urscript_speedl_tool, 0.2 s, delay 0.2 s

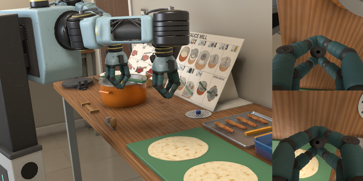R 75 364 1309, -1 100 0, 89 1 46, 0, tips 19 -2 130, 19 5 131, -19 3 130, -19 -4 130. L -98 364 1492, 0 100 0, 87 0 49, 0, tips 19 3 130, 19 -4 130, -19 -2 130, -19 4 131. Base. Camera 490, -2 25 97, 100 8 0

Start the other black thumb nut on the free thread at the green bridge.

speedl(in_tool([0.181, 0.044, -0.039, 0.01, 0.00, -0.44]), a=5) # right
rq_move(255) # right
set_thumb([0.000, 0.000, 0.000]) # right
set_index([0.000, 0.000, 0.000]) # right
set_middle([0.000, 0.000, 0.000]) # right
set_ring([0.000, 0.000, 0.000]) # right
speedl(in_tool([0.161, 0.055, -0.036, 0.00, 0.00, -0.96]), a=5) # left
rq_move(254) # left
set_thumb([0.000, 0.000, 0.000]) # left
set_index([0.000, 0.000, 0.000]) # left
set_middle([0.000, 0.000, 0.000]) # left
set_ring([0.000, 0.000, 0.000]) # left
set_base([0.000, 0.000, 0.00])
